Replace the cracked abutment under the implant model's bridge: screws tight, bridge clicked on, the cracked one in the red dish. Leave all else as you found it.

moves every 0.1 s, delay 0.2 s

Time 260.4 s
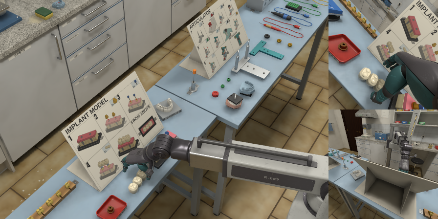C546 R469824475501600500409500540079t515500622i521594622m504594623r488593620l472590604e519771460

R500516501t500501500i500496501m500496500r500496500l500499500
R501514501t500500499i500496500
R501511501t500501500
R500508501500500501500i500501500m500499500
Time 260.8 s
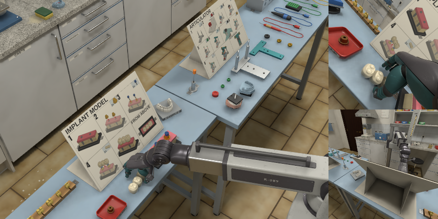C546 R469831475501600500409501540064t515508622i521587623m504586623r488587620l472588605e519778460

Rt501515499i500494501m500495500
Rt500501500i500499500m500500499l500503499
R500500501t500506499i500496500m500498499l501500500
Rt501513498i500493500m500495500r500493500l500496501
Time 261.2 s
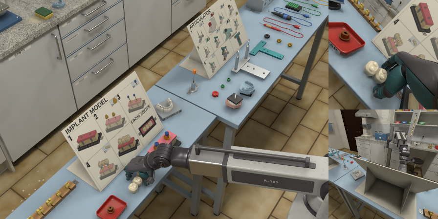C546 R469834475500600500409500540052t516516622i521583624m504583623r488586620l472587605e519779460

Rt500499500i500503499m500497500r500497500l500503499
Rt499492501i500503500m500495501r500496500l500502500
Ri500500499m500493501r500495500l500499501
Rt500495500i500493500m500490500r500491500l500494502
